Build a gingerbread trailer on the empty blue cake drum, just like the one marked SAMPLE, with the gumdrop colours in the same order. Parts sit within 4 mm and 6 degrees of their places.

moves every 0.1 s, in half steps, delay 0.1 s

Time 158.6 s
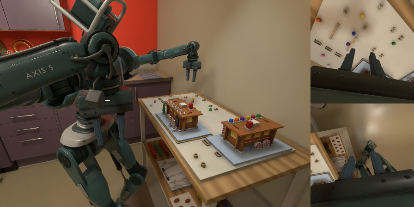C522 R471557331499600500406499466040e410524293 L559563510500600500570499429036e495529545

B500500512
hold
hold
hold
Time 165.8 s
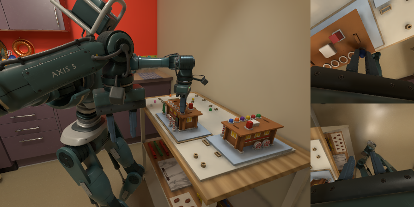C522 R476557334500600500408499461040e417524293 L531575416501600500463500407016e530530490

L500504502
L500506502
L500508502
L500510500
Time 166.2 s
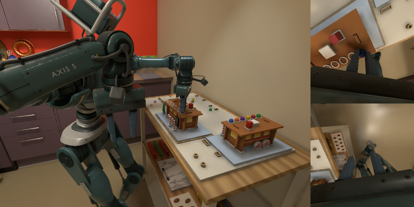C522 R476557334500600500408499461040e417524293 L531576416501600500462500407016e530531490

L500510500
L500508500
hold
hold
L500502500500500500510
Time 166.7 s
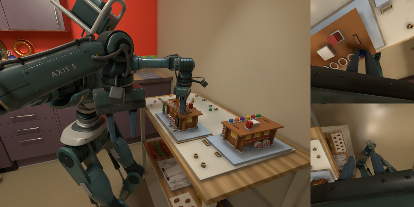C522 R476557334500600500408499461040e417523293 L531578416501600500462500407016e530531490

L500502500500500500506
hold
hold
L500494500
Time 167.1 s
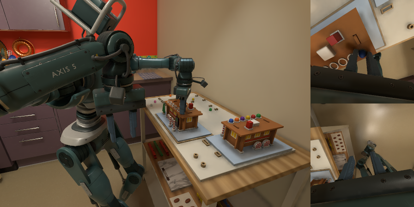C522 R476557334500600500408499461040e417524293 L531578416501600500462500407022e530532490

L500482500
L500466510500502500500
L501450526500504500500
L500454553500510500514
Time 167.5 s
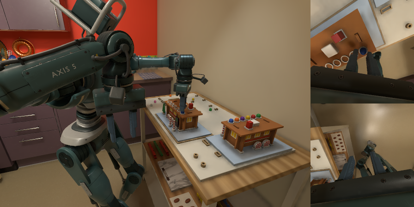C522 R476557334500600500408499461040e417524293 L531573417501600500461500408022e530530491

L500472582500516500500
L501492600500518500500
L501508606500518502500
L500516604500520502500
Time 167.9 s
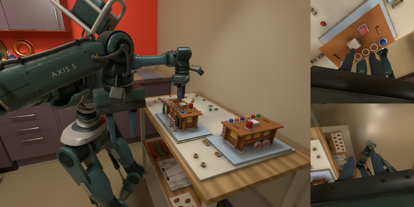C522 R476557334500600500408499461040e417524293 L531568435501600499451500413036e526528506

L502520604502520500500
L502520604502520500500
L500520604502520500500
L500520604500520500500
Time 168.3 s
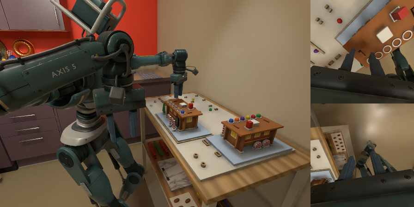C522 R476557334500600500408499461040e417524293 L531572456501600500439501421036e515530526

L502520604500520500500
L502520604500520502500
L502520604502520502500
L501520606502520500500
